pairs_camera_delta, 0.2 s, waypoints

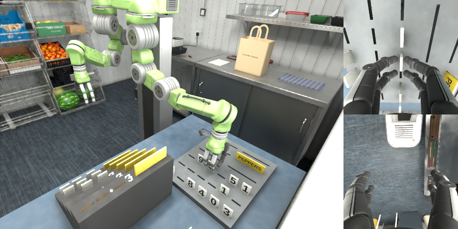R -481 -102 1125, -4 85 52, 63 42 -65, 126, tips 18 -74 147, 18 74 147, -18 74 147, -18 -74 147. L 176 208 855, -4 85 52, 71 -35 62, 12, tips 18 14 147, 18 -14 147, -18 -14 147, -18 14 147. Base. Camera 678, 4 -85 -52

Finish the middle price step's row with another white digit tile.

R: position x=+0 y=+0 z=+0 | L: position x=+0 y=+0 z=+0 grip=-8 thumb thumb_x=+0 thumb_y=-5 thumb_z=+0 index index_x=+0 index_y=+5 index_z=+0 middle middle_x=+0 middle_y=+5 middle_z=+0 ring ring_x=+0 ring_y=-5 ring_z=+0 | base forward=+0 left=+0 turn_left=+0.0
